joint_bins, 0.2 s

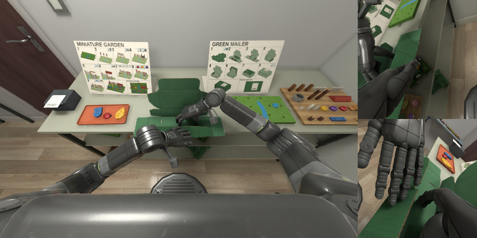R joints 46 32 -57 96 77 -68 -43, 415 -52 817, 1 0 -100, 0 100 0, 81, tips 15 0 125, 24 94 126, 6 98 125, -10 40 60, -21 40 54. L joints 20 24 -53 133 23 -92 18, 271 19 831, -7 8 -99, -66 75 11, 27, tips 55 -104 74, 27 -141 100, 4 -151 105, -13 -146 97, -41 -125 83. Torso joints 304. Base. Head 0 55. Camera 75 0 1382, 55 0 -84, 0 -100 0

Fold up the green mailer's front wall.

128 128 128 128 128 128 128 177 128 128 128 128 128 128 128 128 128 128 128 128 128 129 127 138 123 131 120 140 112 128 74 128 128 128 128 128 128 128 128 128 129 127 127 129 129 131 129 128 128 128 128 128
